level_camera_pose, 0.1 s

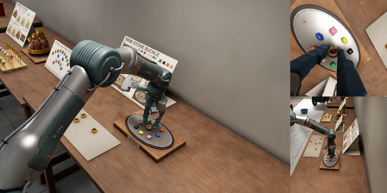R 57 717 901, -13 99 3, -96 -14 26, 31. Base. Camera 785, 4 54 84, 100 -7 0
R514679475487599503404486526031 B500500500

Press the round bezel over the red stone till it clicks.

R514679475487599503404486525017
